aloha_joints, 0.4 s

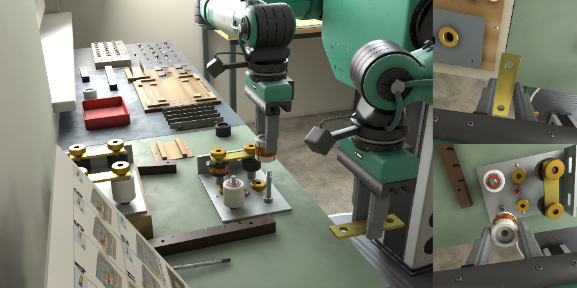R joints 94 -14 -87 71 92 -93 92, 507 237 133, 0 0 -100, -11 -99 0, 39. L joints 116 81 -113 105 94 -91 17, 496 518 123, 0 0 -100, -10 -99 0, 25. Torso joints 486. Base. Camera 879 964 504, -32 -85 -42, -93 37 -3
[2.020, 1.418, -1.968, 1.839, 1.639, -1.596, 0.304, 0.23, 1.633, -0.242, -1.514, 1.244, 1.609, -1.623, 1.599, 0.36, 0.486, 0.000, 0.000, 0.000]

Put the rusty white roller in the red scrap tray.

[2.021, 1.419, -1.968, 1.840, 1.640, -1.597, 0.304, 0.15, 1.661, -0.016, -1.493, 1.406, 1.641, -1.653, 1.727, 0.27, 0.486, 0.000, 0.000, 0.000]
